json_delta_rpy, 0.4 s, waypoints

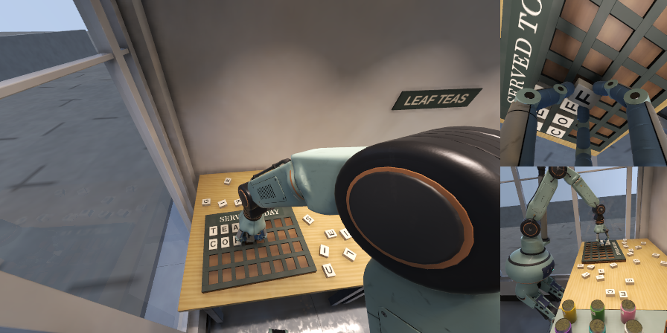R 359 255 65, 2 6 -100, -97 -23 -3, 30, tips 0 -22 146, 20 11 146, -21 12 146. Base. Camera 62 220 670, 74 9 -66, 12 -99 0

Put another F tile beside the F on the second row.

{"arm": {"position": {"x": -1.0, "y": 7.1, "z": -3.4}, "rotation": {"roll": 0.9, "pitch": -0.3, "yaw": 2.5}, "grip": 0.11, "thumb": {"thumb_x": 0.0, "thumb_y": 7.0, "thumb_z": -2.9}, "index": {"index_x": -10.5, "index_y": -5.7, "index_z": -4.9}, "middle": {"middle_x": 10.0, "middle_y": -5.0, "middle_z": -4.5}}, "base": {"forward": -0.5, "left": -0.3, "turn_left": 0.0}}
